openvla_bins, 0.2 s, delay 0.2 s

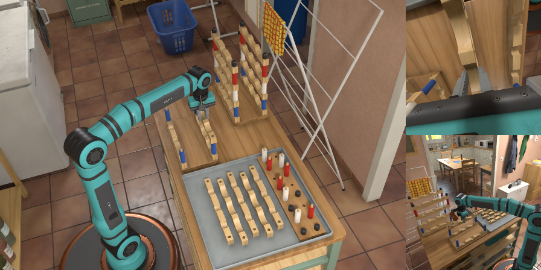R 2 -79 1926, 9 70 71, -96 26 -14, 23. Base. Camera 2300, -8 -70 -71

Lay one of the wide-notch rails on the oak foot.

128 130 129 128 128 128 0 128 128 128
